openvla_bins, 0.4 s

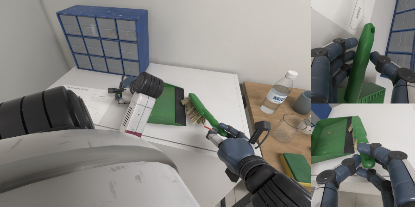R 187 87 462, -6 -30 95, 95 29 15, 16, tips 0 -11 145, 23 0 142, 0 23 148, -23 -7 141. L -148 -53 684, -55 1 84, -4 -100 -2, 21, tips 0 20 144, 23 -18 146, 0 -19 146, -23 -12 146. Camera 1272, 0 -72 -69

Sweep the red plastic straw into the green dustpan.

144 128 127 128 128 128 2 128 128 128 128 128 128 128 127 127 128 127 128 128 128 128 128 128 128 12 128 128 128 128 128 128 128 128 128 128 128 128
